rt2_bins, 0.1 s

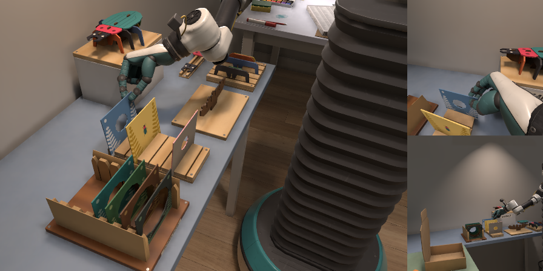R 360 -522 96, 65 -2 -76, 7 -99 8, 0, tips 15 39 124, 24 53 125, 6 52 124, -10 40 65, -21 39 59. Base. Camera 866 -88 540, -68 -32 -65, -46 89 4

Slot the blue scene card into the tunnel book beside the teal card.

0 128 128 128 128 128 128 254 128 130 127 128 127 128 128 127 127 128 128 128 128 128 128 128 128 128
